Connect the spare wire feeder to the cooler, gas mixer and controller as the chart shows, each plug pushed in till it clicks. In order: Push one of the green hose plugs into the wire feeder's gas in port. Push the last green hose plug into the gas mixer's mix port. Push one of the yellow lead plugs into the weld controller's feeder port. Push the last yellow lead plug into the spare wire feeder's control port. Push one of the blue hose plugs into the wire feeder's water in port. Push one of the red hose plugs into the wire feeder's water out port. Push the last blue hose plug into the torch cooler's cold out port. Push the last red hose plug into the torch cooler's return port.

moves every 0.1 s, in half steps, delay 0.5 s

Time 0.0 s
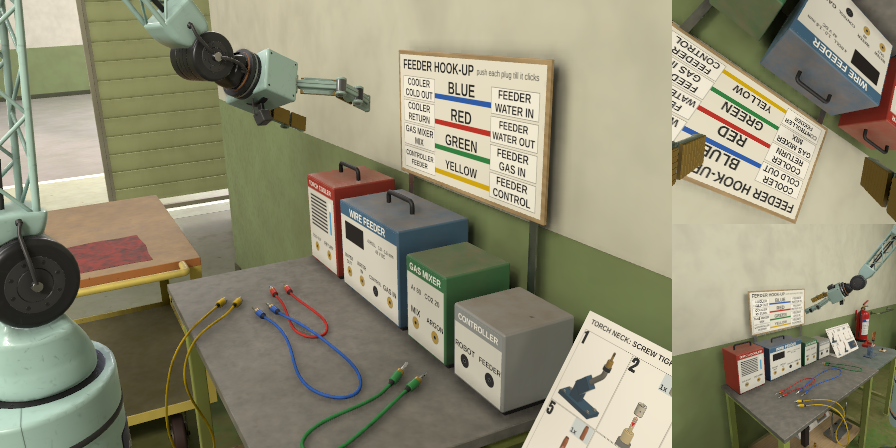C518 R495551599567543560427528562176e378426496

hold
R500496500
R500488500e500488500
R500476500e502476501
R500466500e502464501
R500458500e498460499
R500446500e492456494
R500446500e494454495
R500452500e497454496
R500456500e500456500
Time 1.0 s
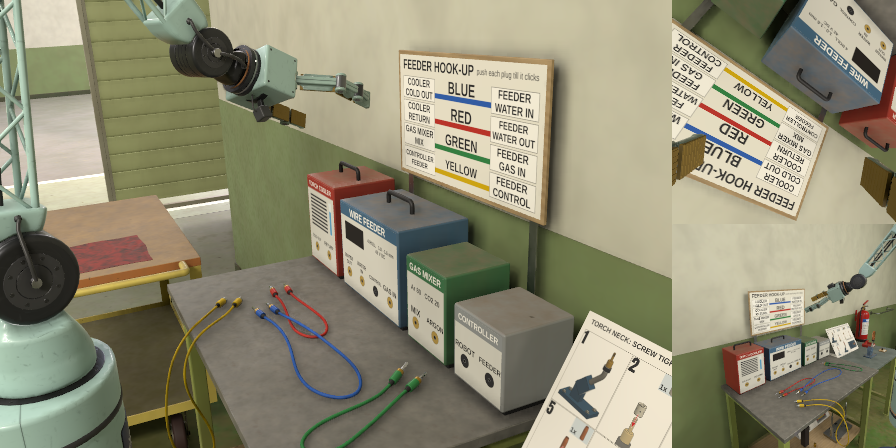C518 R495548599567543560427528562176e378424496

R500456500e500456500
R500456500e500456500
R502460501e504458502
R500460500e502458501
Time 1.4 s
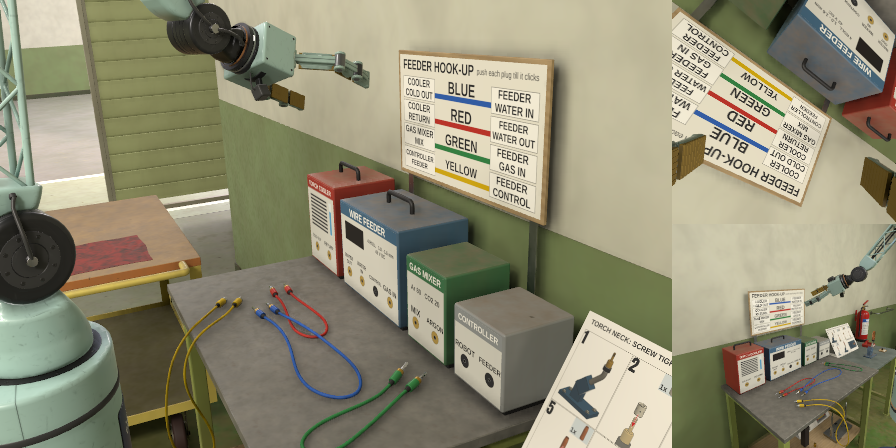C518 R495538599567543560427528562176e377415495

R498460499e502458501
R500458500e500458500
R502458501e500458500
R500458500e500458500
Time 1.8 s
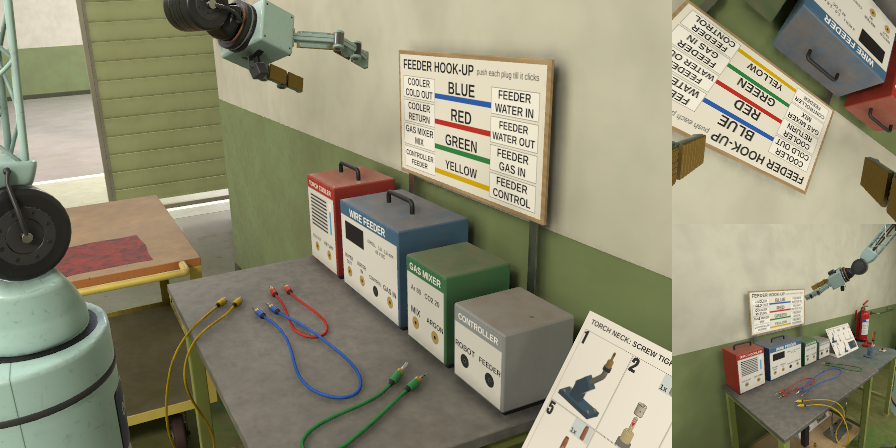C518 R495528599567543560427528562176e377406495

R498458499e502458501
R500460500e504458502
R502458501e504456502
R500456500e502456501
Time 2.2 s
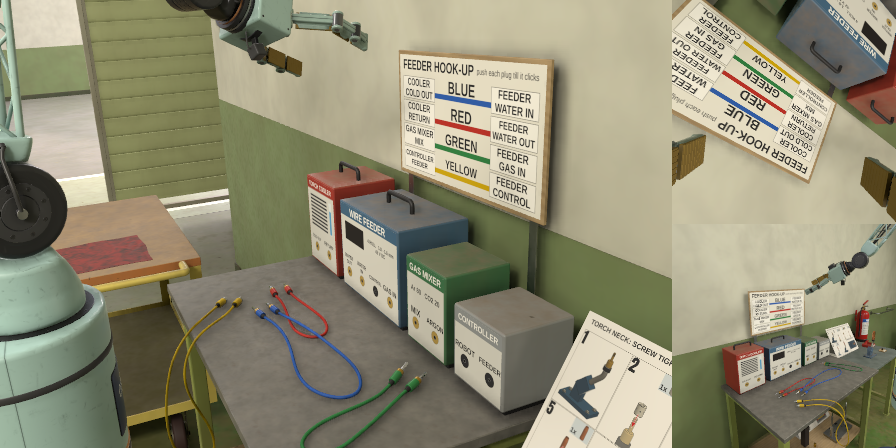C518 R495520599567543560427528562176e377397495

R500460500e503456504
R500468500e509458509
R502480501e509470509
hold
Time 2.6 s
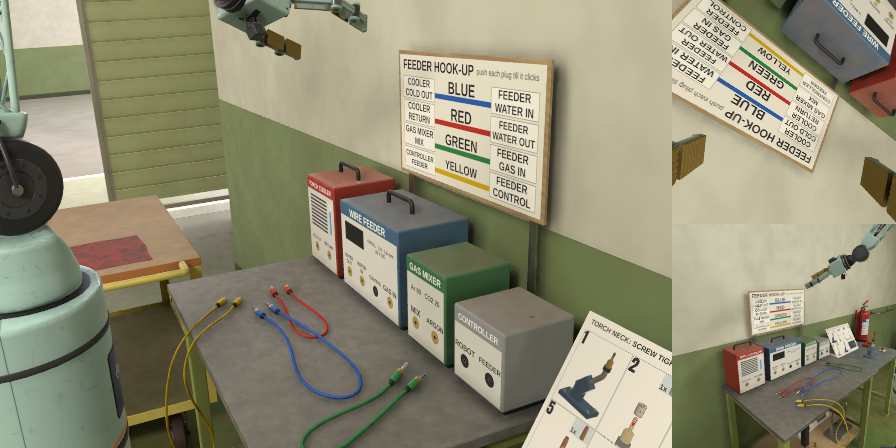C518 R495511599567543560427528562176e377389495

hold
hold
hold
hold
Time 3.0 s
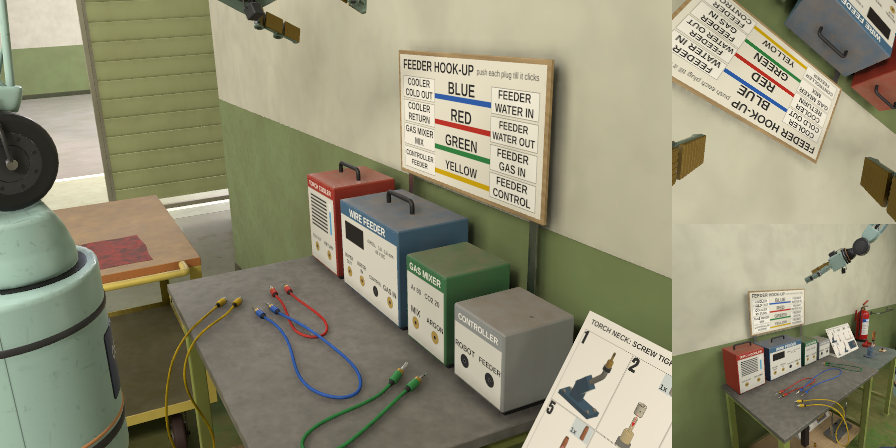C518 R495503599567543560427528562176e378379496

R510512498492496494460
R522526495483492489460
R538544492473488482460
R544552488467484477460
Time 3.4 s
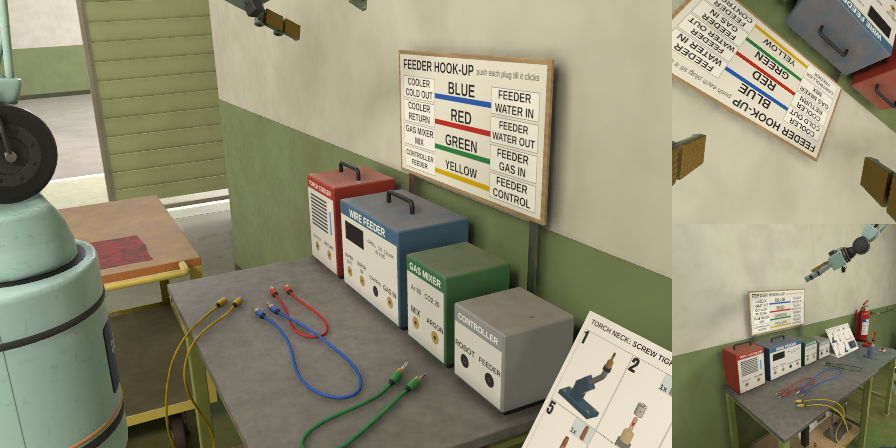C518 R495502599567543560427528562176e378378496

R546558483463482475460
R550560480461482474460
R547560476461480474460
R545560476461480474460
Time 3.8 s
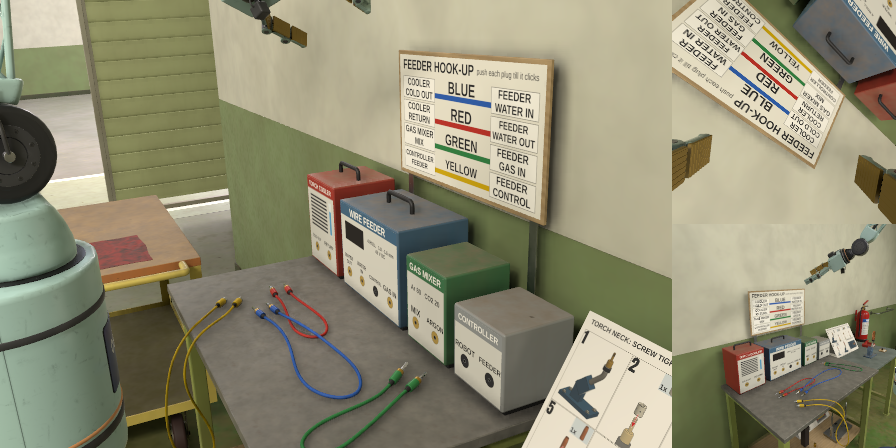C518 R498506598567544559426537556159e381378498

R545562473460480476460
R542562474460480476460
R539564470460478476463
R535566466460478476500
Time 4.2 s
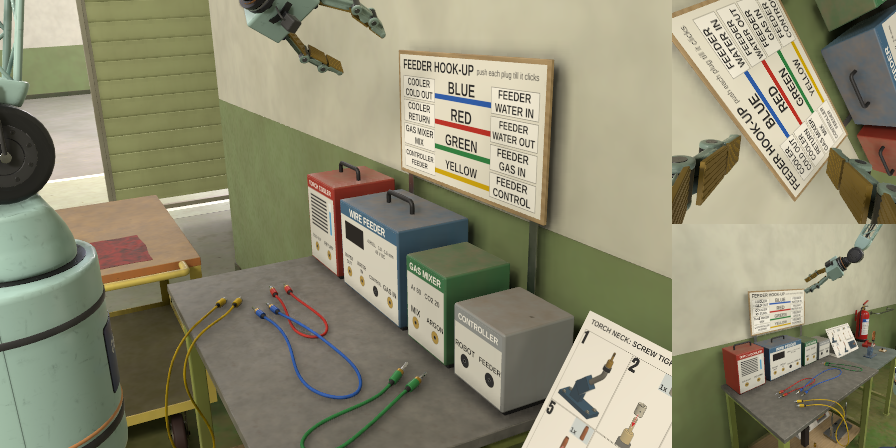C518 R507518595567548557429562532101e394380506

R534568463460476476500
R531568464461476479500
R527568462461476479500
R524570460461474479500
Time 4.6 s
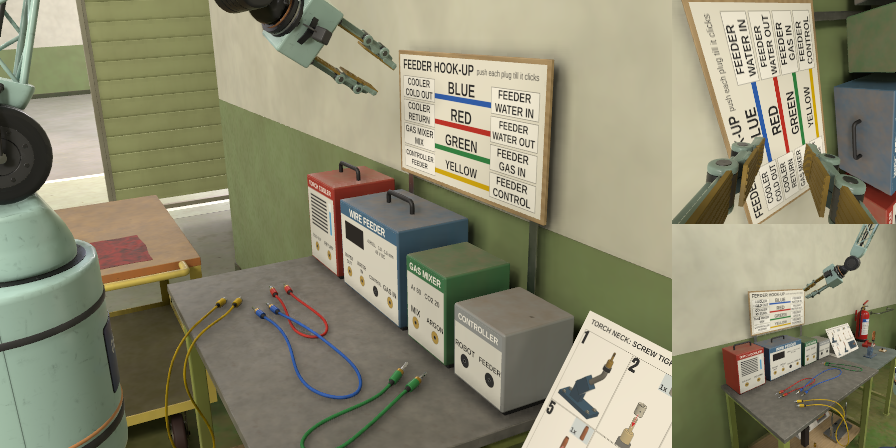C518 R516531589567551554439579501044e409384513

R522574460461472479500
R521574457462472481500
R516576454462472481500
R511576454462470481500
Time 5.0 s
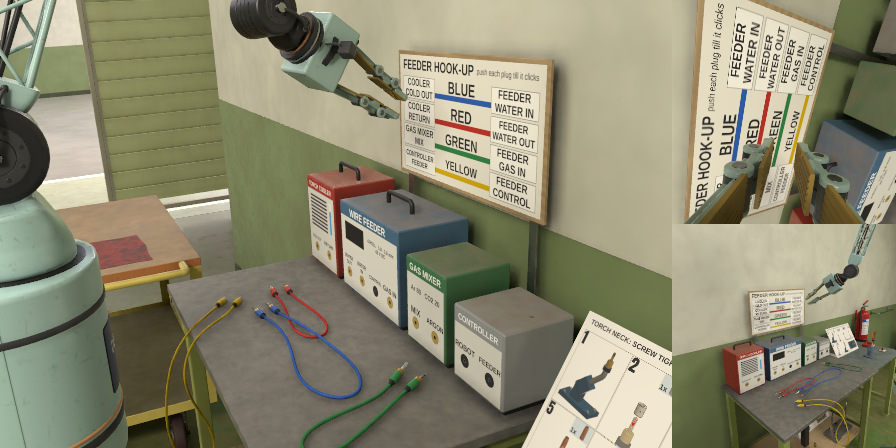C518 R523545582566555552455583468028e424389517

R508580453462470481500
R503582453464470482500
R497584452466468483500
R497588452465466485500
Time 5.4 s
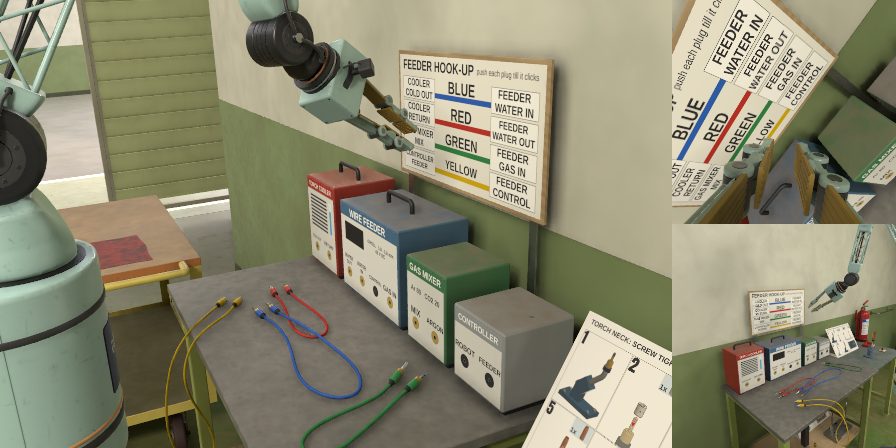C518 R528560573563559550478576438028e440396518

R493590452465464485500
R485590453465464485500
R482594451467464486500
R479598452469462487500
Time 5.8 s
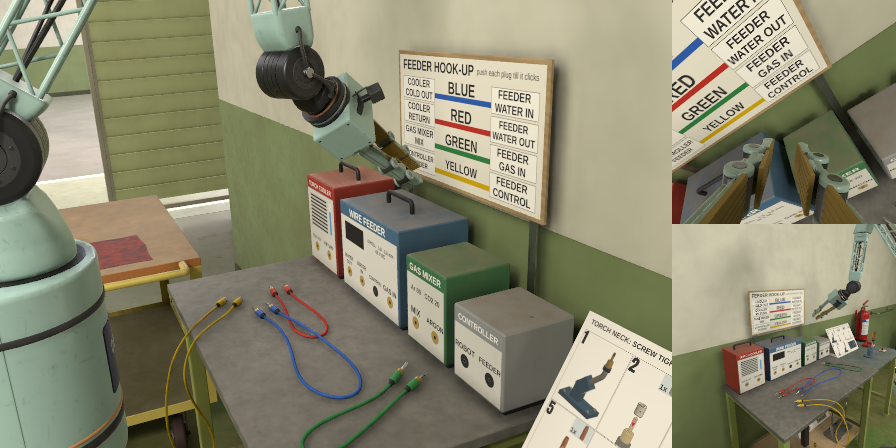C518 R529577563561563548504558419028e456405517

R475602452470460488500
R469608454472458489500
R465614458475460488500
R463618462478460489500
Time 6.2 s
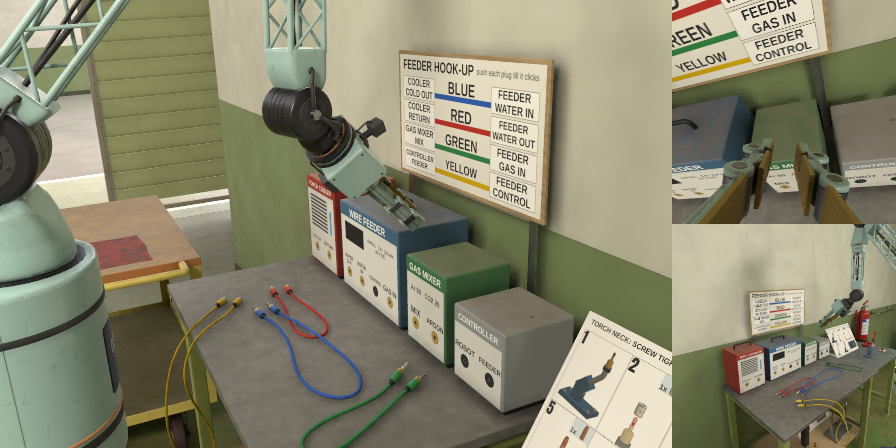C518 R527595553556568547532535412028e474418513

R464620469482462491500
R468618475483466494500
R481610489490478497500
R496596500494490504500
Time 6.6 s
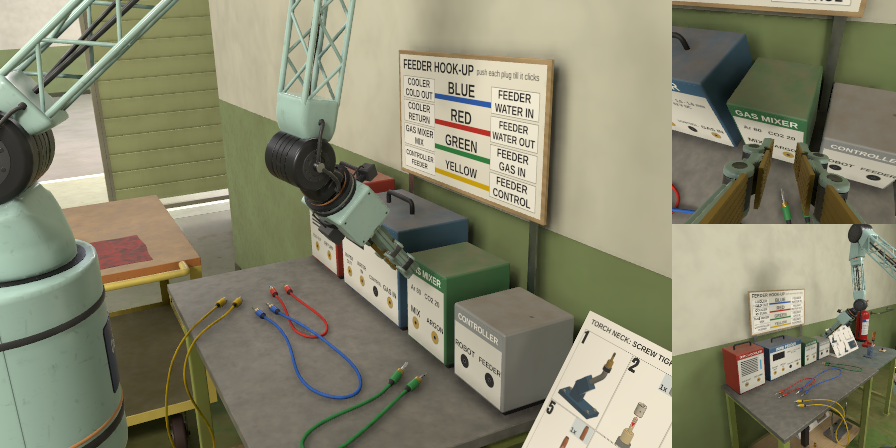C518 R521617544549573548560513421028e493436506

R502574505497496505500
R503548508
R501524503
R500508500
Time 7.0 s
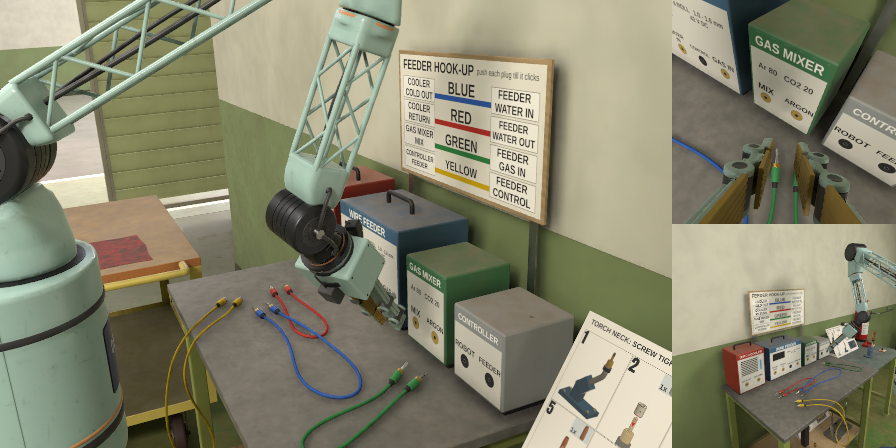C518 R514642538541576551579499438028e512462498

hold
hold
R509520513
R517542524500498500500
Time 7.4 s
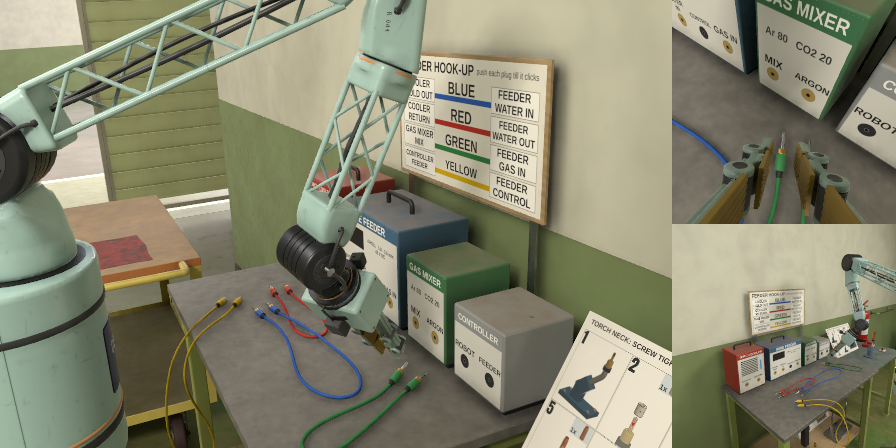C518 R514656539538577552581500441028e520478497

R514558520
R504556506
R498546499501500498500
R500538500
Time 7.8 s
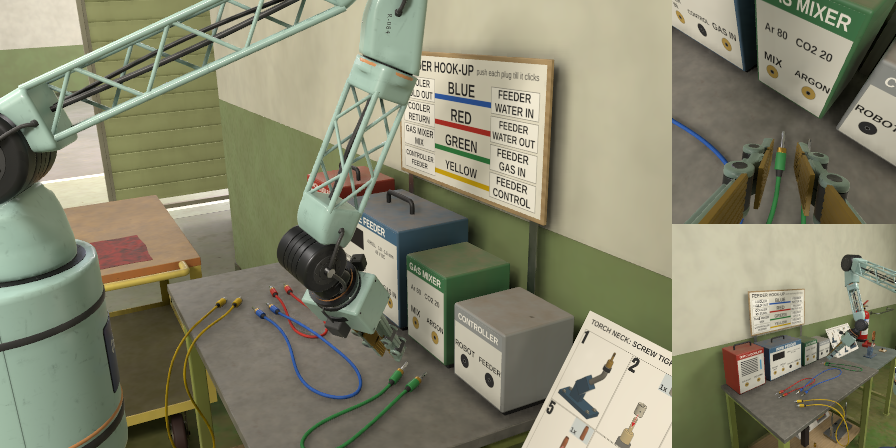C518 R515656539538577551580500441028e520479498

R500524500
R498514499
R500506500
hold
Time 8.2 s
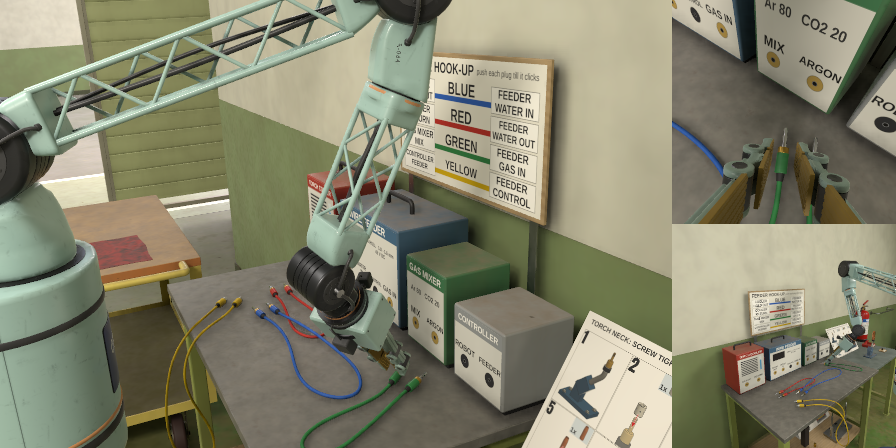C518 R517667542537577552581500442028e524489502

R500500500500500500472
hold
hold
hold
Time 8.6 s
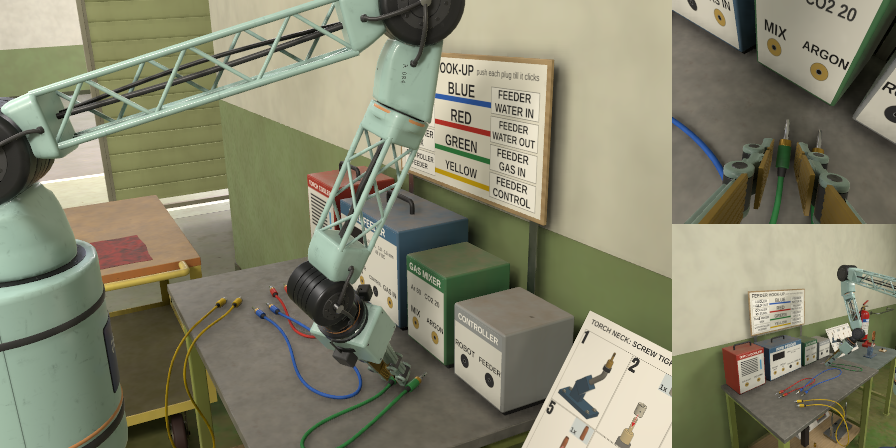C518 R517672542538577552581500442028e526497502

hold
hold
hold
hold
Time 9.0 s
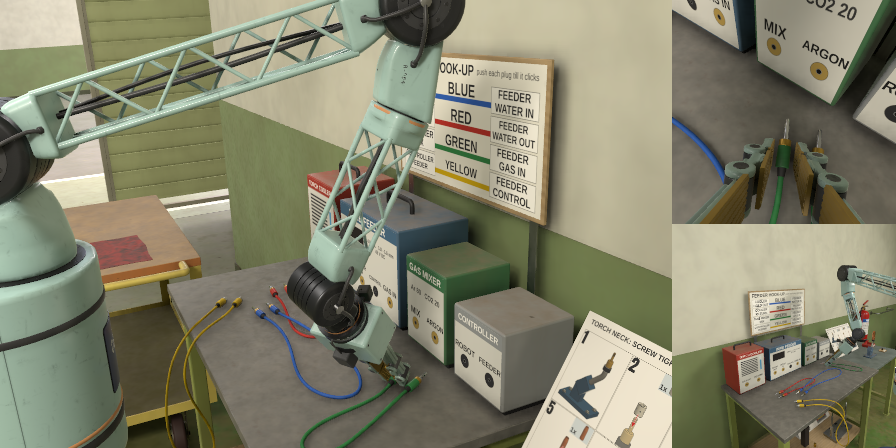C518 R517672542538577552581500442021e526497502

R498474504
R497450512500502500500
R487434536496508503500
R478438563494516504500
R472456575493520505500
R473476574493522505500
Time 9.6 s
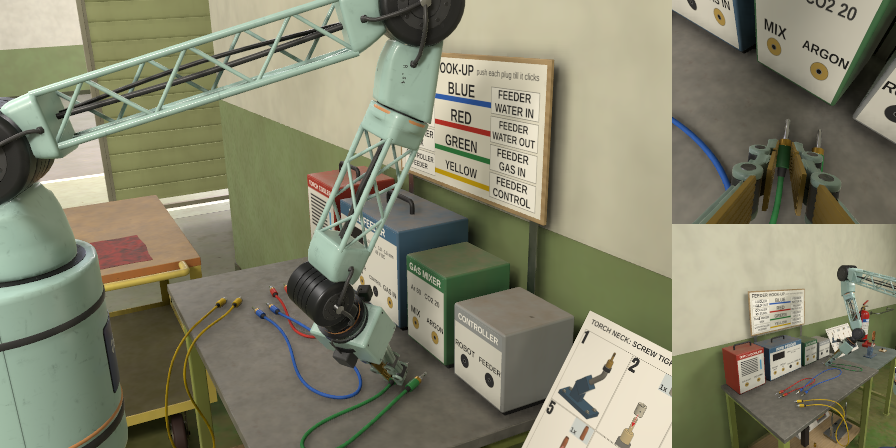C518 R517672542538577552581500442015e526497502

R476492571494524504500
R474496572493524505500
R473496574491524505500
R475498574491524505500
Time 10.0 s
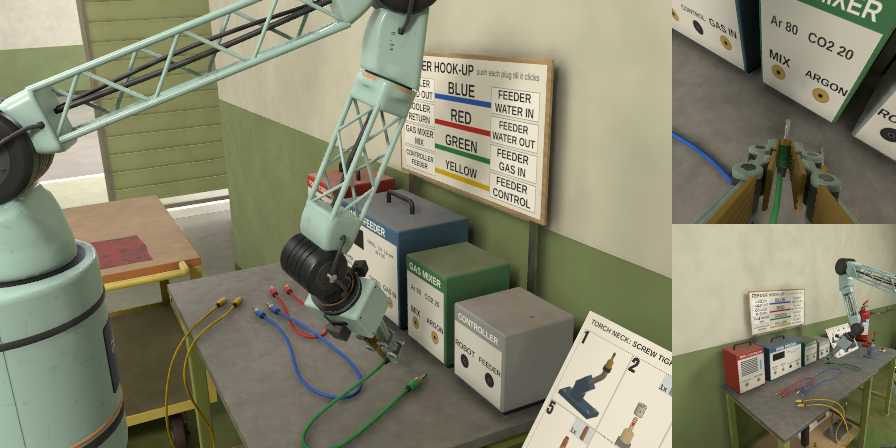C518 R514661549539578549578501437015e520483514

R474500576492524507500
R470500579492524507500
R470502583492526507500
R477504587492526507500
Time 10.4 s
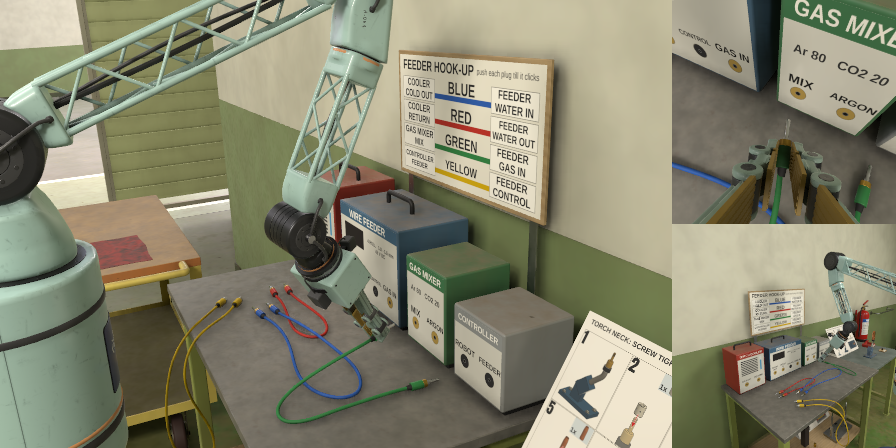C518 R509657564542581540567502426015e509477544

R488506588494522508500
R502510577495516506500
R518508554
R523504531
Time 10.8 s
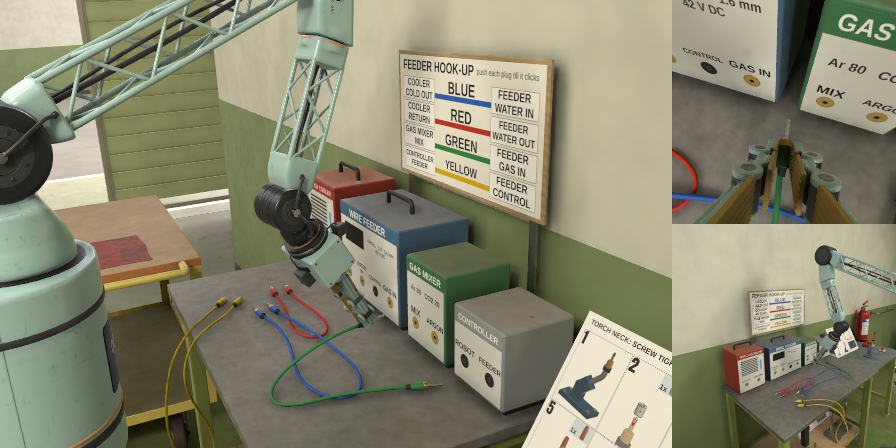C518 R504657579544585529554501416015e492471571

hold
hold
R501500498
hold
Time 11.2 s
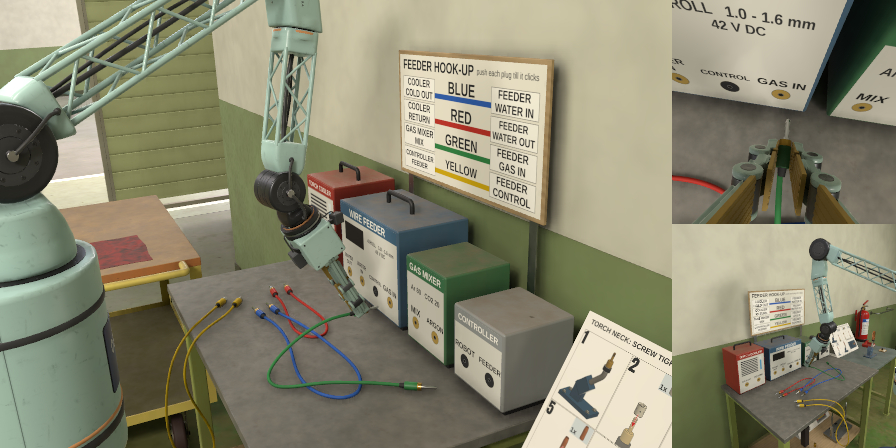C518 R501659595544588520541500409015e474467590

hold
R511498505499500502500
R520498510
R525500512
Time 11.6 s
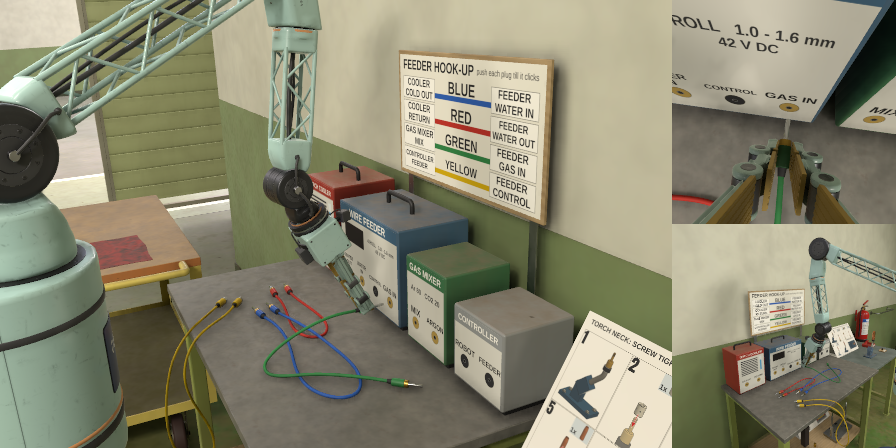C518 R504659600543588518539500408015e473467591

R523500511
R524500510
R526500511
R526500511
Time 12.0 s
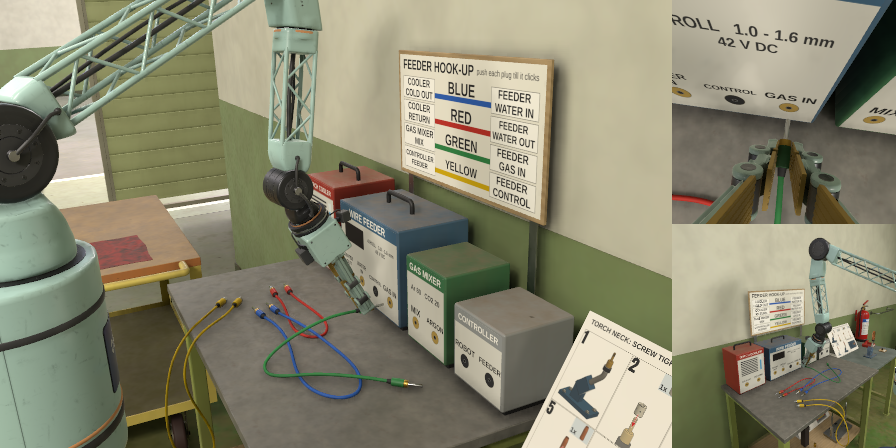C518 R505659601543588518539500408015e474467590

R528498511
R526498511
R527498513
R523500511
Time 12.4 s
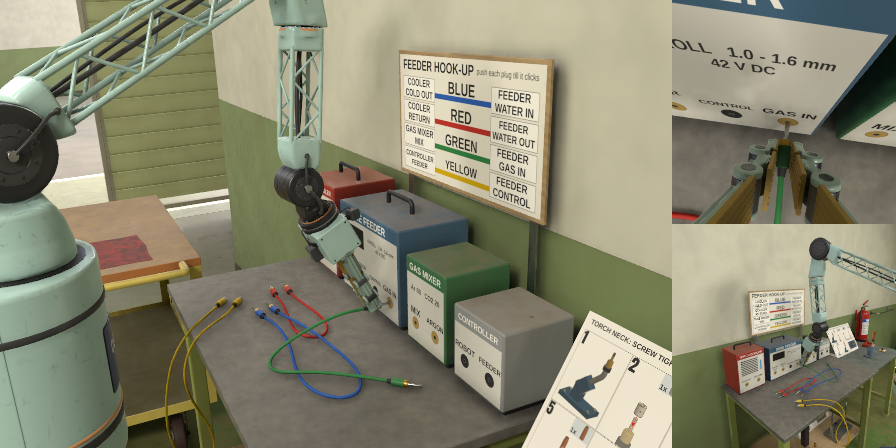C518 R510660603542589518539500408015e475466589

R514500507
R505500503
R502500501502500496500
R500500500
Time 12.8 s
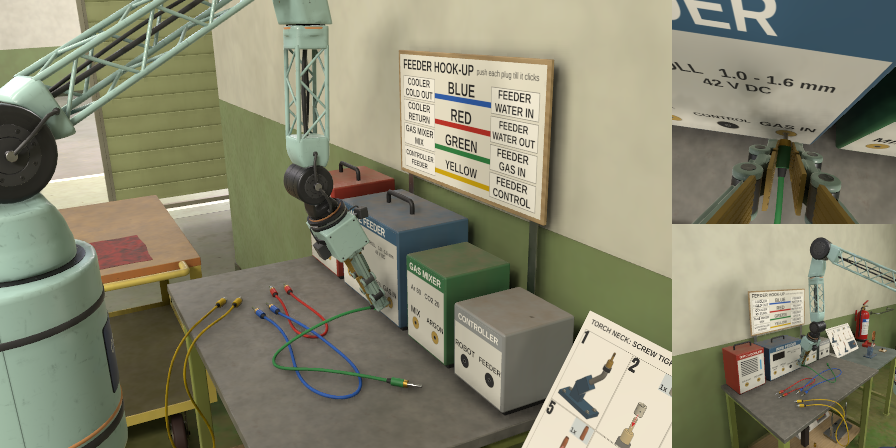C518 R514660604541590517540500408016e476466587

hold
hold
R500500500500500500515
R500500500500500500512
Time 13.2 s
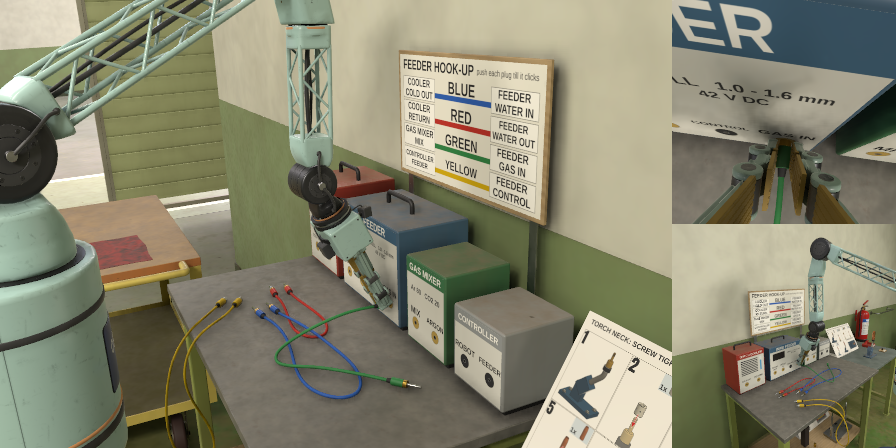C518 R515660605542589518540500408015e477466587

hold
hold
R500500500
hold
R495488497
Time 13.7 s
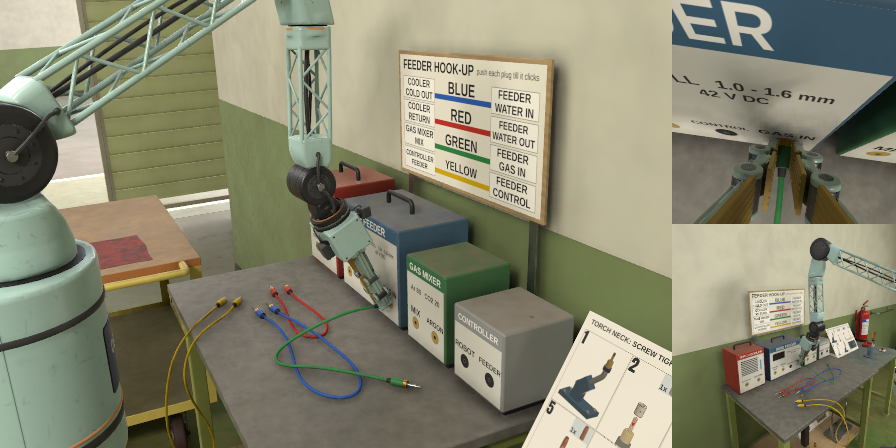C518 R515660605542589518540500408015e477466587

R485468490
R476446472501504498500
R470436447501512498500
R476448421501524498500
R490472403500536496500
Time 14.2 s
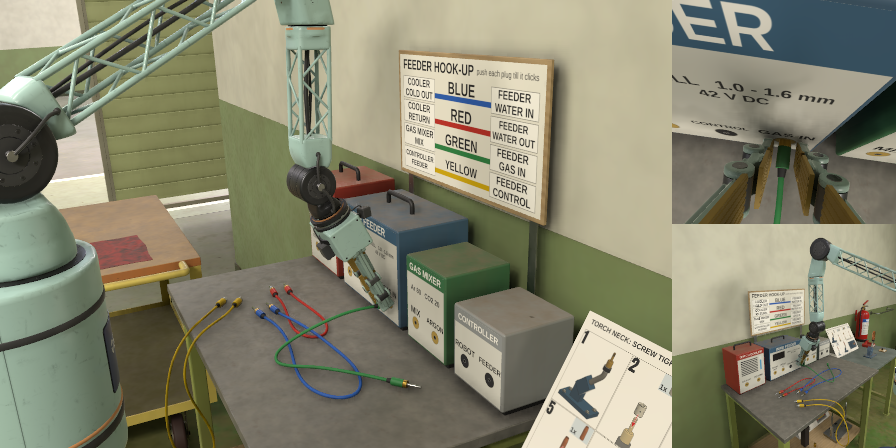C518 R515660605542589518540500408028e477466587

R503496394500546496500
R509506391498550495500
R510508389496552494500
R509510391495552493500
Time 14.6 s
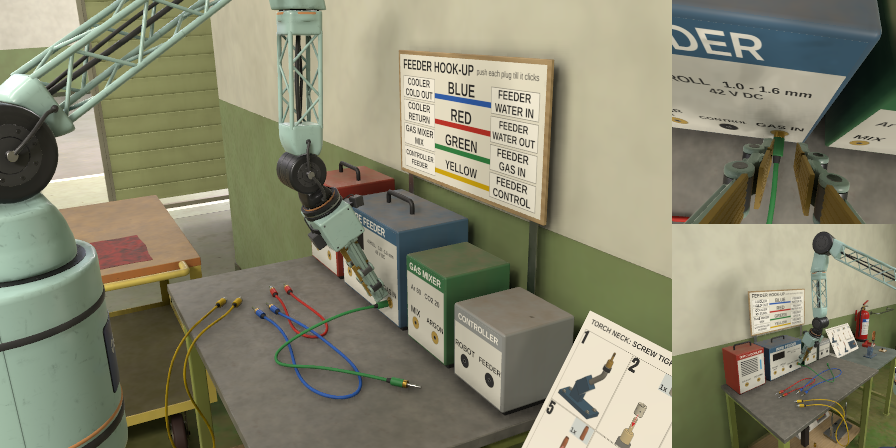C518 R511650600543588517537500407028e473457584

R509512391495552493500
R510512389495552493500
R512520399495548493500
R515532411494540495500
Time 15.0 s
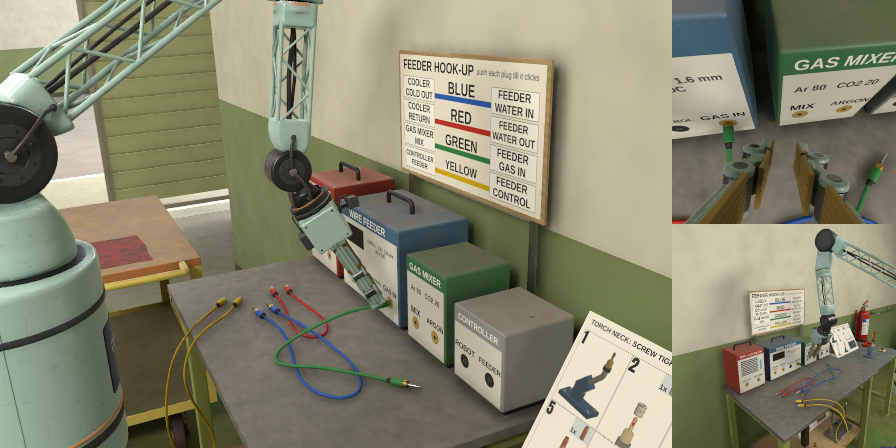C518 R510647579549587506509502400028e475455579

R514538436493528496500
R514538462
R508528484
R503516495
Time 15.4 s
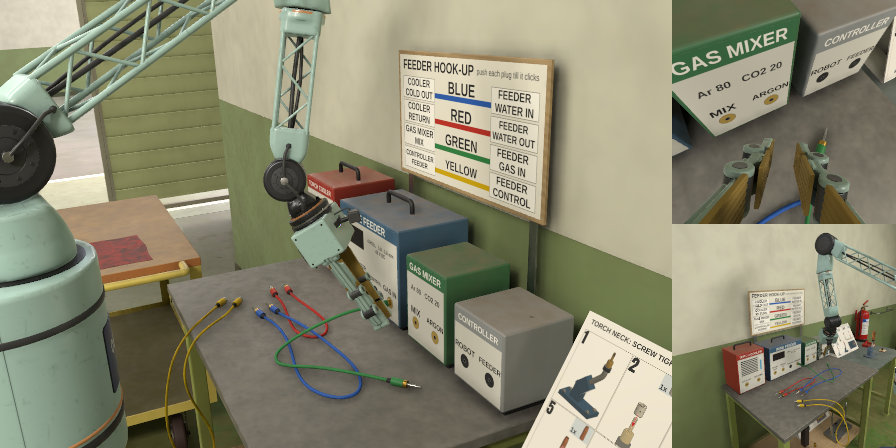C518 R512648557551585488474502403028e481459576

R500504500498502499500
hold
hold
R509518495
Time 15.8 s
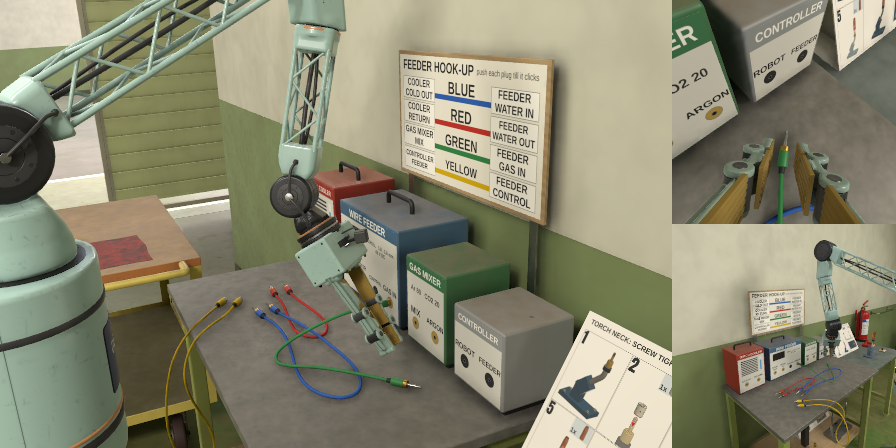C518 R514655543549584477456501410028e488467574

R517538493499502497500
R516554495
R505552498
R500546500
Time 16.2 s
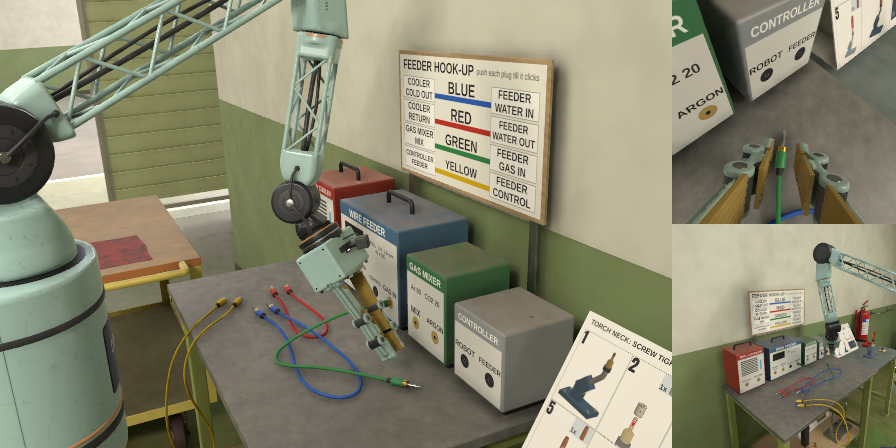C518 R515657543549584475455500411028e489470575

R500540500
R500526500
R500512500
R500504500
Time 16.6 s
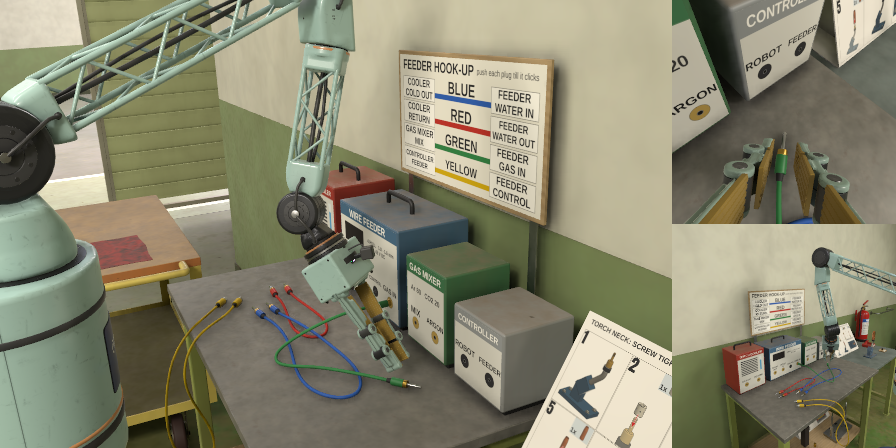C518 R517664542549583474454500411028e492477575

hold
hold
R500500500500500500472
hold
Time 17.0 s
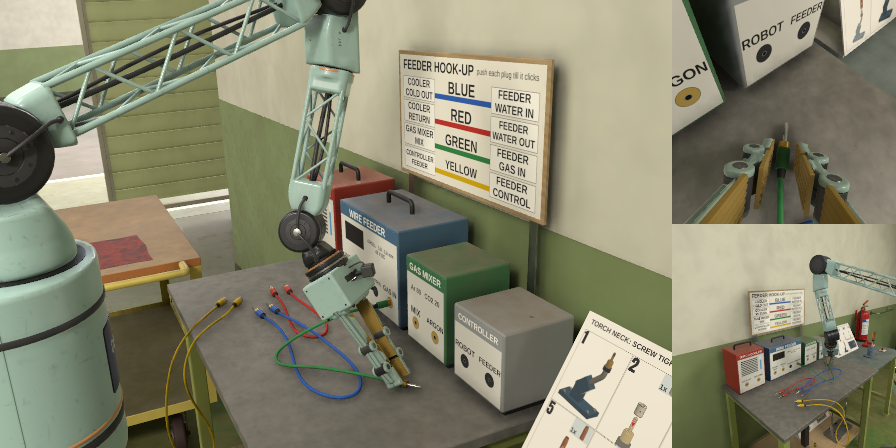C518 R517672541550583474454500411028e495486577

hold
hold
hold
hold
hold
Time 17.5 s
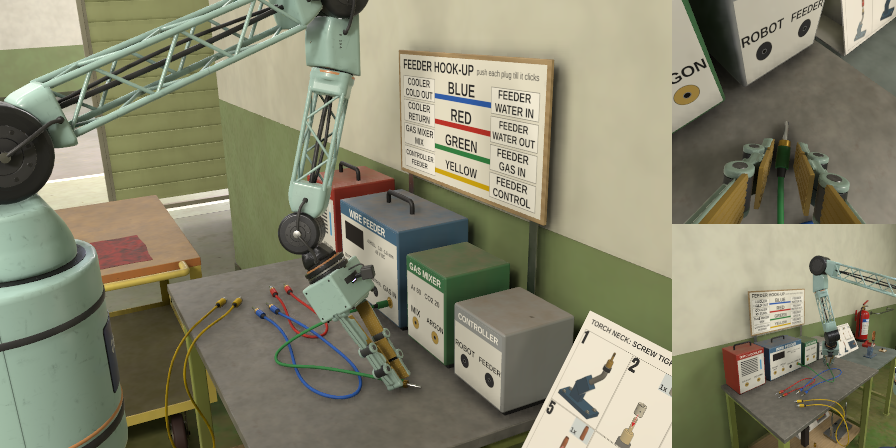C518 R517672541550583474454500411028e495487577

hold
R499478502
R499454506500498500500
R496436513499486502500
R492438521499474502500
R488456534500464500500
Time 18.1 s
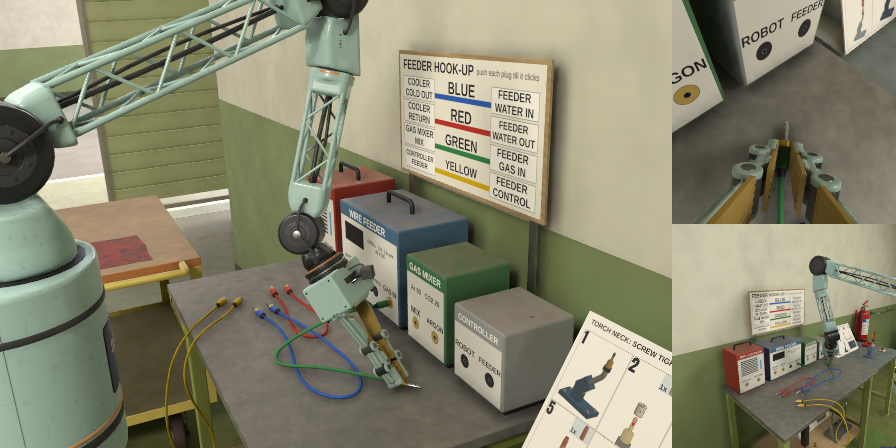C518 R517672541550583474454500411015e495487577

R485472544503458499500
R485488548503454499500
R486494551502454501500
R483498552502454501500
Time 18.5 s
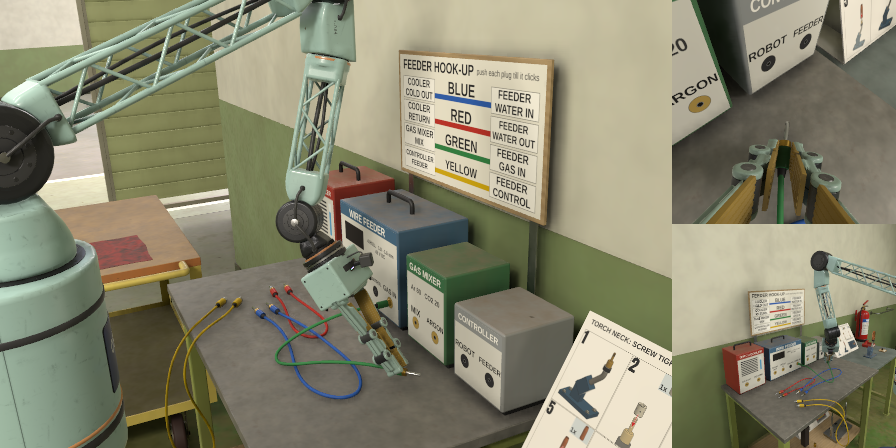C518 R517664543551583476458500409015e492478576

R485502553502452501500
R486506551504452502500
R489508550504454502500
R502510550504458502500
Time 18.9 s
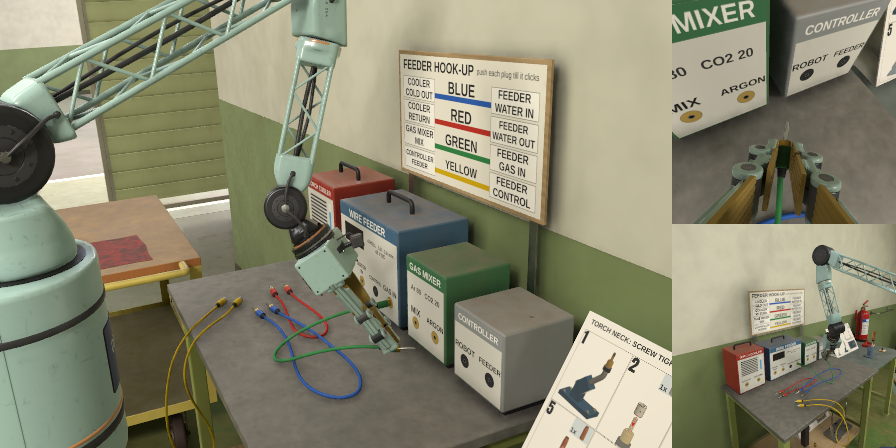C518 R514657551555583491485499401015e490472575

R517512546504466502500
R527512536504480502500
R526508524
R517504511504498502500
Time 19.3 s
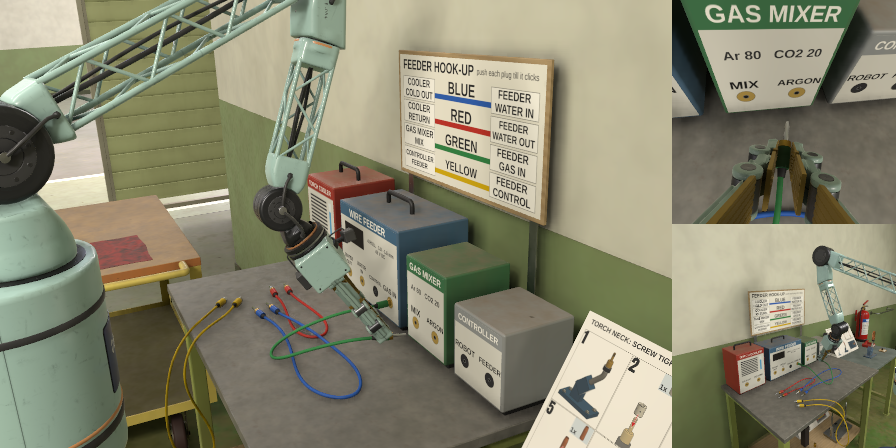C518 R511657562555583508517498401015e491474574

hold
hold
hold
R511500505500498500500
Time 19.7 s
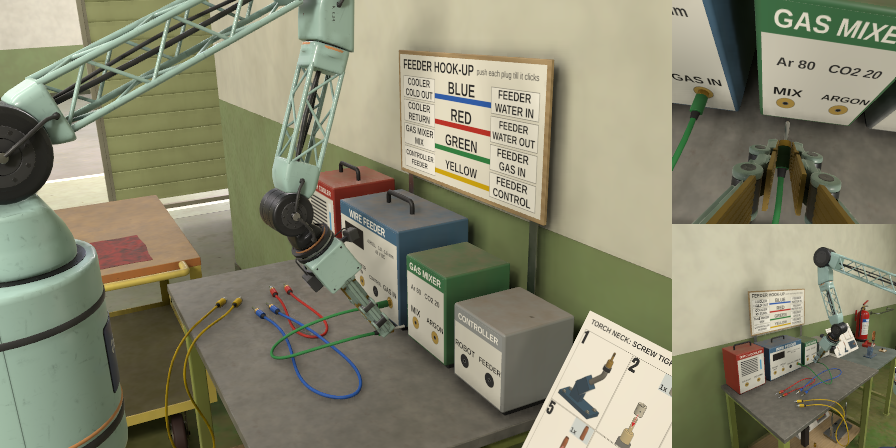C518 R513659570552583519537498407015e494475570

R522500511
R525500512
R523498511
R522498511
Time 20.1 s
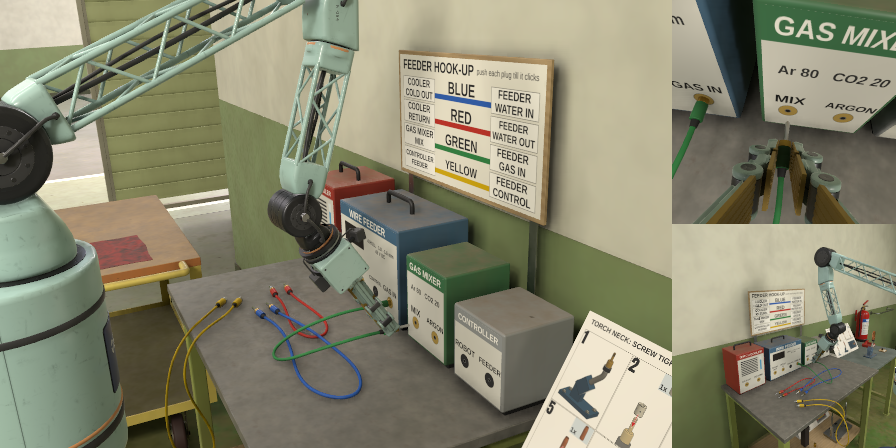C518 R516660572551583522539500408015e496474568

R526500511
R526500511
R528498511
R528498511
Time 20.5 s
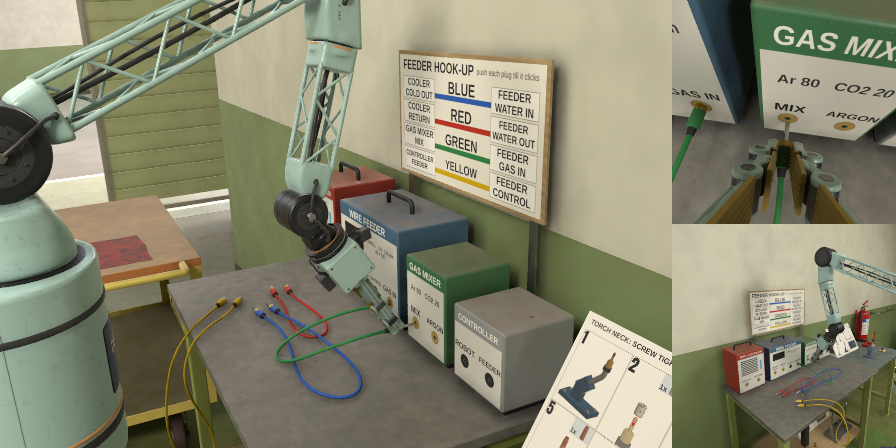C518 R519660574551583522540500408015e496474567

R530500512
R524500510
hold
R509500504
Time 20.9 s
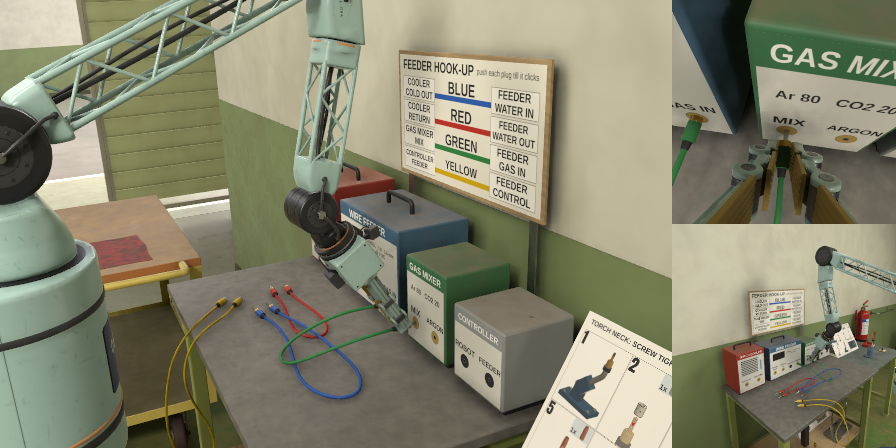C518 R524660576550583522540500408016e496472566

R502500501
hold
hold
R500500500
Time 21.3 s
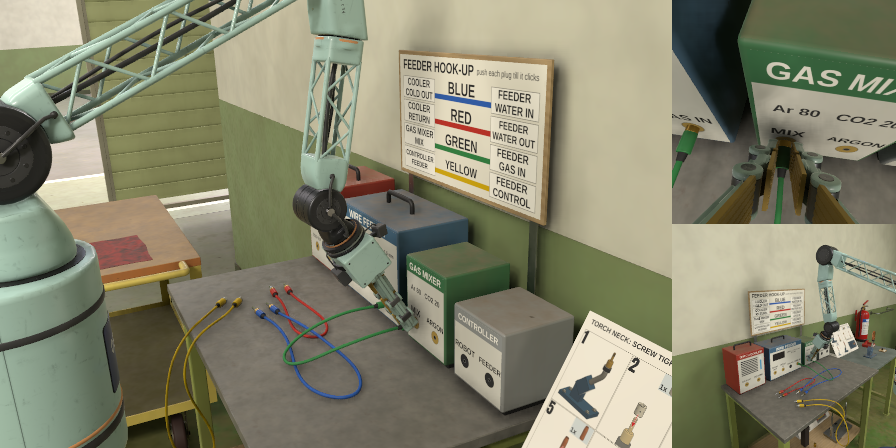C518 R526660577549584522540500408016e496471565

hold
hold
hold
R500500500500500500514
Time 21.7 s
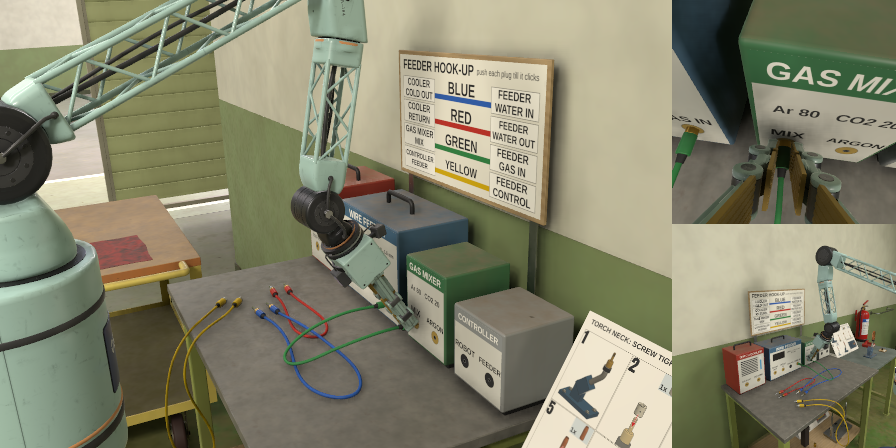C518 R527660577551583522540500408015e496472566

R500500500500500500512
hold
hold
R500498500
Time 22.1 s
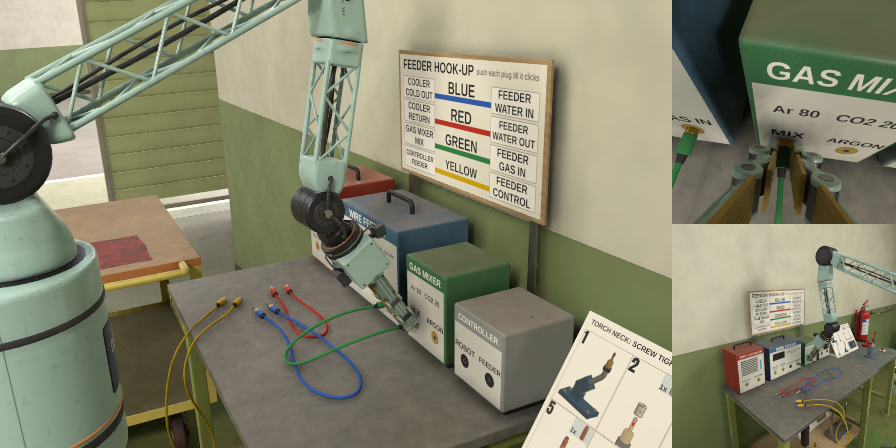C518 R527660577551583522540500408015e496472566

R488484497
R473466496
R448452501500498500500
R424448514499496502500
R406458532496490503500
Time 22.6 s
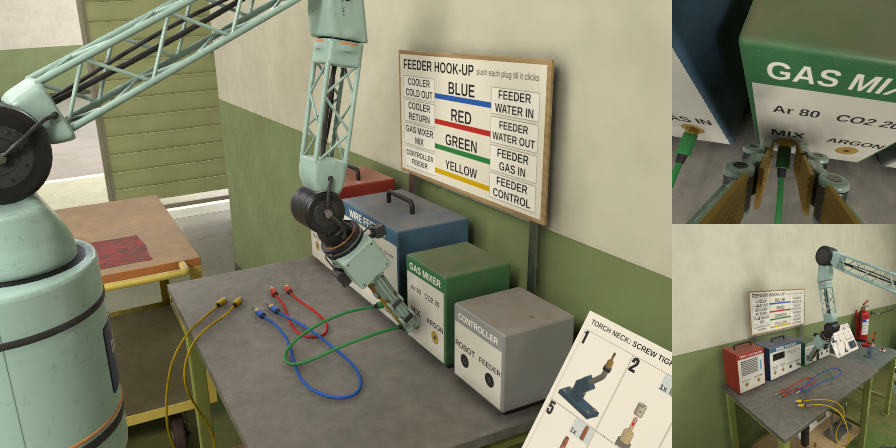C518 R527660577551583522540500408028e496472566

R396472549496482505500
R397488561495476506500
R397498565495472511500
R397502570496470509500
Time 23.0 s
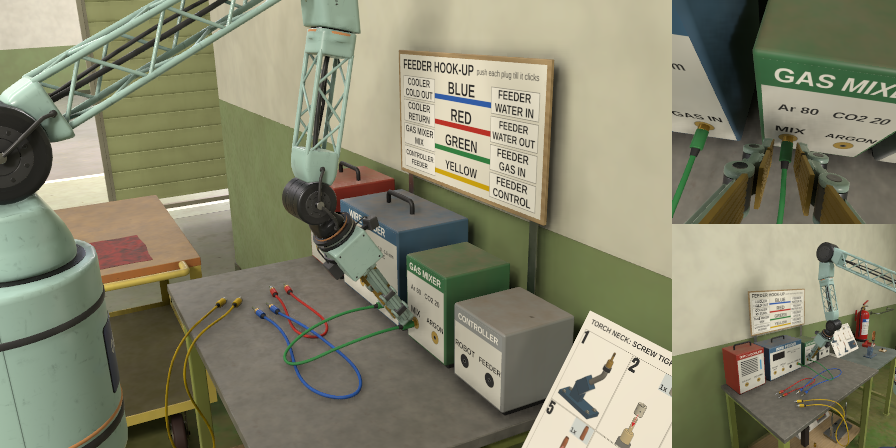C518 R521654577551583523540500408028e492466567

R399504570496468509500
R396504571496468507500
R397502570499468506500
R396504571502468505500
